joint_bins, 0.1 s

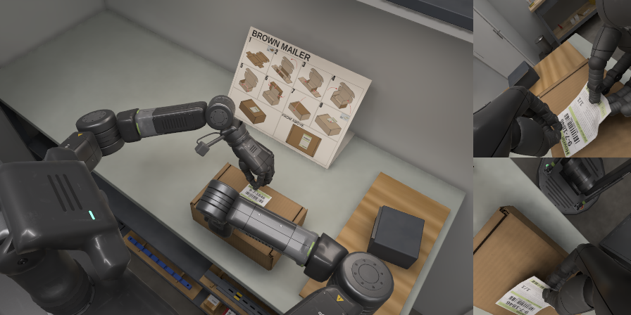R joints 79 20 -87 119 61 -88 -86, 397 8 970, 81 16 -56, -58 4 -82, 0, tips 15 39 124, 21 49 125, 4 51 123, -12 47 122, -27 49 109. L joints 69 29 -66 86 95 -68 -39, 484 22 978, 0 -9 -100, -4 100 -9, 0, tips 15 -41 124, 21 -51 125, 4 -50 124, -13 -51 122, -28 -53 109. Torso joints 332. Base. Camera 0 -286 1832, 49 37 -79, 62 -79 1

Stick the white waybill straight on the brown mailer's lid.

128 128 128 128 128 128 128 0 128 128 128 128 128 128 128 128 128 128 128 128 128 128 128 126 128 127 129 127 130 128 0 128 128 128 128 128 128 128 128 128 128 128 128 128 128 128 128 128 128 128
